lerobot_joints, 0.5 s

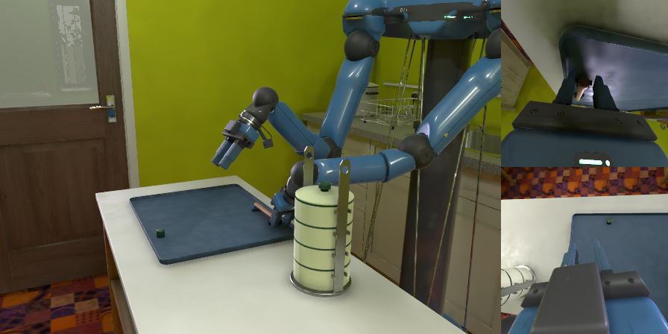R joints 12 17 116 0 -89 0, 622 -332 227, 68 -15 -72, -21 -98 0, 30. L joints -38 35 53 35 -80 -80, 466 -243 29, -24 -54 -81, 91 -41 0, 35. Torso joints 670. Base. Camera 1426 502 533, -72 -65 -27, -67 74 0
{"right_j1.pos": 12.1, "right_j2.pos": 17.3, "right_j3.pos": 115.9, "right_j4.pos": -0.1, "right_j5.pos": -89.2, "right_j6.pos": 0.1, "right_grip.pos": 32, "left_j1.pos": -37.7, "left_j2.pos": 34.9, "left_j3.pos": 53.2, "left_j4.pos": 35.3, "left_j5.pos": -80.3, "left_j6.pos": -80.1, "left_grip.pos": 37, "t1.pos": 670.1, "forward.pos": 0.0, "left.pos": 0.0, "turn_left.pos": 0.0}

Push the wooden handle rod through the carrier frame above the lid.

{"right_j1.pos": 12.1, "right_j2.pos": 17.3, "right_j3.pos": 115.8, "right_j4.pos": -0.1, "right_j5.pos": -89.3, "right_j6.pos": 0.1, "right_grip.pos": 32, "left_j1.pos": -37.8, "left_j2.pos": 35.2, "left_j3.pos": 51.9, "left_j4.pos": 35.4, "left_j5.pos": -79.5, "left_j6.pos": -80.6, "left_grip.pos": 0, "t1.pos": 670.1, "forward.pos": 0.0, "left.pos": -0.2, "turn_left.pos": 0.0}
